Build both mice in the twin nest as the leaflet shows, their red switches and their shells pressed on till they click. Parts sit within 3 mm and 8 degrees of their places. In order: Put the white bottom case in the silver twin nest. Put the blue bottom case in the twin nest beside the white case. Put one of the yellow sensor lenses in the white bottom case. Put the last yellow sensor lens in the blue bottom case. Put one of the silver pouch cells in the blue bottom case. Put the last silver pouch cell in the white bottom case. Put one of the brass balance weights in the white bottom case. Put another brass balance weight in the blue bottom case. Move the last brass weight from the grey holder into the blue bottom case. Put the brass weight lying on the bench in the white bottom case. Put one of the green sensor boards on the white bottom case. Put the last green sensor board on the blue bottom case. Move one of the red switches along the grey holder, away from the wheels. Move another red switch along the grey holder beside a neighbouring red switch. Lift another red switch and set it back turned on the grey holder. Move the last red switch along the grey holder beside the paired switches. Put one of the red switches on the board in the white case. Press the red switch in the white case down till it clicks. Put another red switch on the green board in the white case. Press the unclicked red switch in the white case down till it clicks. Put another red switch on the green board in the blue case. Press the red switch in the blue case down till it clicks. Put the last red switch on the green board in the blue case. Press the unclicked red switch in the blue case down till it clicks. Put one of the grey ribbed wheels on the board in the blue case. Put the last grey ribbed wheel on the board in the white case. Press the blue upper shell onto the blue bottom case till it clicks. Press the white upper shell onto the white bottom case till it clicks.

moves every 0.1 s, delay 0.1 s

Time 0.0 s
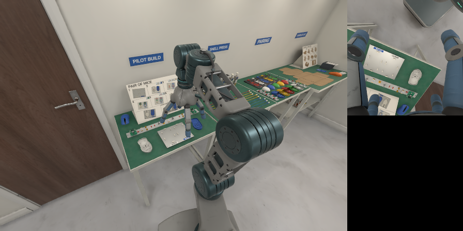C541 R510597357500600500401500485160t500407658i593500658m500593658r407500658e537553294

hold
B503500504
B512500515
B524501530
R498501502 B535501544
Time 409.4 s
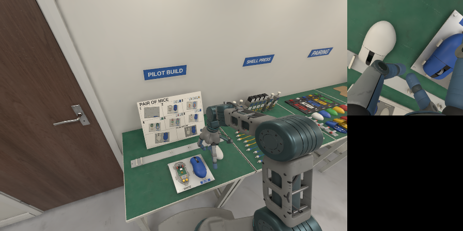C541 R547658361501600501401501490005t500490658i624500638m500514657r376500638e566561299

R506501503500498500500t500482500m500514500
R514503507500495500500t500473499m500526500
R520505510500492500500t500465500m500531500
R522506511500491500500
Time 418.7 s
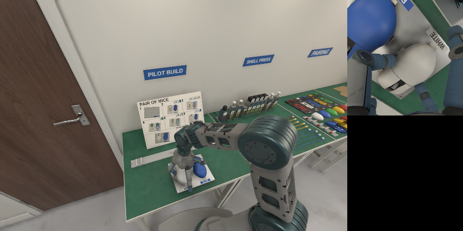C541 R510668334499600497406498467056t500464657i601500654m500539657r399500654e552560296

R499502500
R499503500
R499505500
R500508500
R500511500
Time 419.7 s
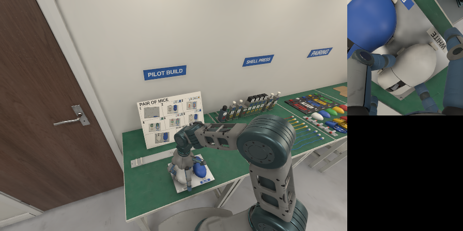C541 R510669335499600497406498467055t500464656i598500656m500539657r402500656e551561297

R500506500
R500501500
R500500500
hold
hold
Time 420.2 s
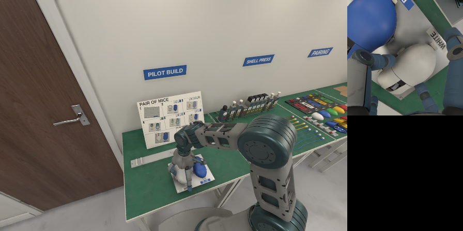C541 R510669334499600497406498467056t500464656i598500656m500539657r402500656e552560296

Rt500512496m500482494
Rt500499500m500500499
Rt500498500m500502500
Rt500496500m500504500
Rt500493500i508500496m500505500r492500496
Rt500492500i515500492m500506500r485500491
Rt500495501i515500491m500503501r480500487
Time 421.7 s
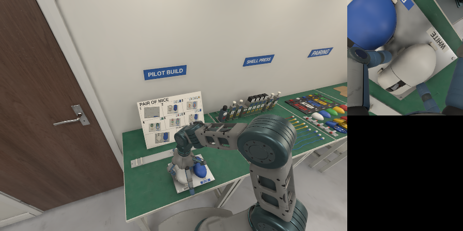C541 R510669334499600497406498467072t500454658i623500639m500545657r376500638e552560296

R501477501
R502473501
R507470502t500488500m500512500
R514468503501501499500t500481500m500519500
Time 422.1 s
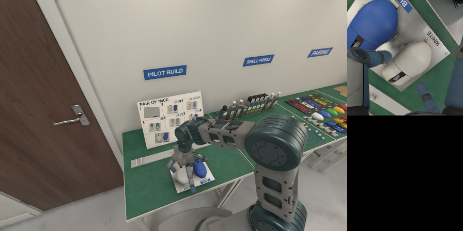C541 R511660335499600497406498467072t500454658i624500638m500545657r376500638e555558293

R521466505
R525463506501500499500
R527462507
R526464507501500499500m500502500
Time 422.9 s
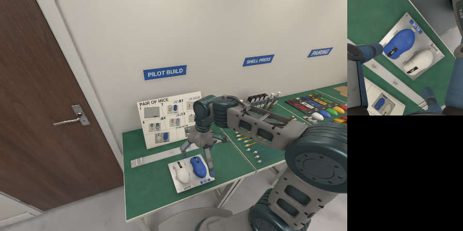C541 R528632339500600500405500468110t500435658i624500638m500564657r376500638e569553281

R501499501
hold
hold
hold
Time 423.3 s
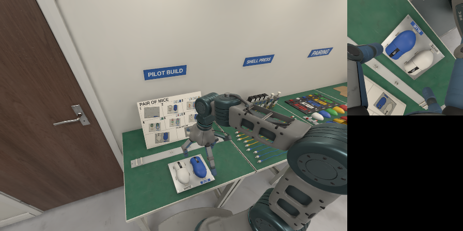C541 R529631339500600500405500467110t500436658i624500638m500564657r376500638e569553281

hold
hold
hold
hold
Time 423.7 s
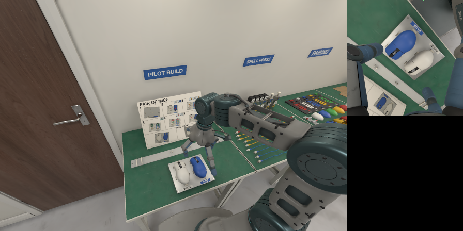C541 R529631339500600500405500468110t500436658i624500638m500564657r376500638e569553281

hold
hold
hold
hold
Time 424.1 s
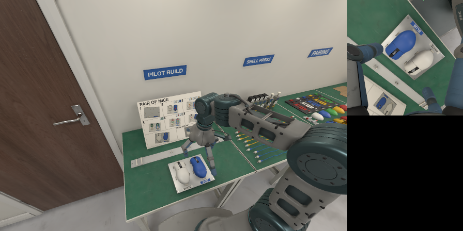C541 R529631339500600500405500468110t500436658i624500638m500564657r376500638e569553281

done
